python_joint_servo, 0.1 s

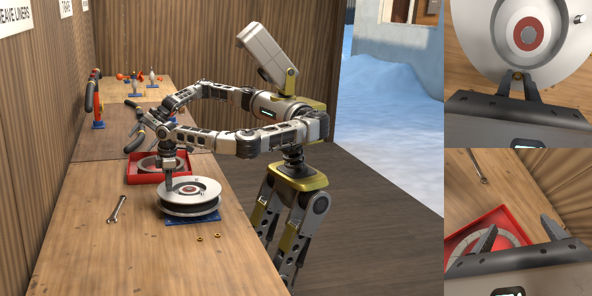R joints 95 73 -97 111 -120 51 -5, 541 -330 170, 71 5 -71, 58 -61 54, 90. L joints 85 7 -82 57 -98 93 35, 547 28 108, 0 0 -100, 26 97 0, 25. Torso joints 421. Base. Camera 1026 1362 753, -44 -84 -33, -89 46 0
right.servo_j([1.653, 1.278, -1.692, 1.941, -2.089, 0.898, -0.079])
right.gripper.move(0.090)
left.servo_j([1.488, 0.116, -1.437, 0.998, -1.704, 1.627, 0.615])
left.gripper.move(0.025)
torso.move(0.421)
base.move(0.000, 0.000, 0.000)

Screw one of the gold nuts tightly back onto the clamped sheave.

left.servo_j([1.483, 0.109, -1.425, 0.986, -1.712, 1.638, 1.097])
